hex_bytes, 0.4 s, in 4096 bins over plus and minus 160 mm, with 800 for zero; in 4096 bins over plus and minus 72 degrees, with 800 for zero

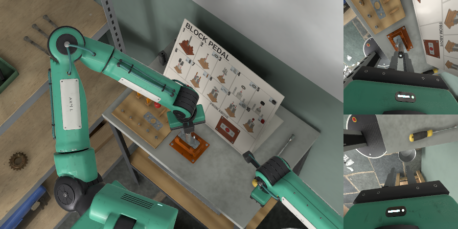R 163 1653 454, -2 100 0, 65 1 76, 29. L -67 1711 693, 0 100 0, 98 0 21, 16. Base. Camera 1857, -6 91 40, 100 7 0

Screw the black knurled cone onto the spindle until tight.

800800800800800800BCF7FC7FB8028007FFCEAFEF800800800
